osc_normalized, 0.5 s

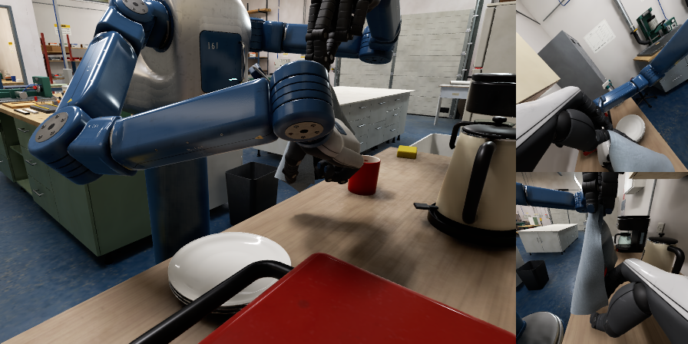R 642 -207 126, -54 27 -80, 30 95 11, 38, tips 21 37 177, 34 94 179, 9 98 178, -14 57 94, -30 56 84. L 646 -172 338, 2 -34 -94, -6 94 -34, 0, tips 21 -61 176, 36 -72 179, 9 -71 177, -15 -61 79, -31 -59 72. Camera 989 -747 344, -62 71 -32, 75 66 0

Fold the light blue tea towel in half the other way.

[0.000, 0.000, 0.000, 0.000, 0.000, 0.000, 0.73, 0.001, 0.047, 0.000, -0.004, -0.066, 0.001, 0.000, -0.047, 0.000, 0.000, 0.000, 0.000, 0.000, 0.000, 0.000, 0.000, 0.000, 0.000, 0.000, 0.000, 0.000, 1.00, 0.000, 0.000, 0.000, 0.000, 0.000, 0.000, 0.000, 0.000, 0.000, 0.000, 0.000, 0.000, 0.000, 0.000, 0.000]
